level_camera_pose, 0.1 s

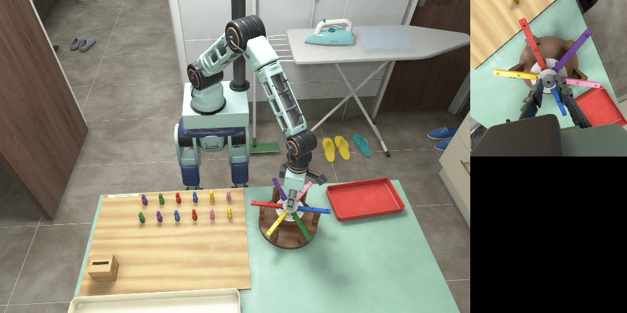R 173 987 688, 0 100 -1, 28 1 96, 29. Base. Camera 1131, -2 74 67, 100 2 0
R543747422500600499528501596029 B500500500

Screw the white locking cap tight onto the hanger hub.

R543747422499600499529501596000
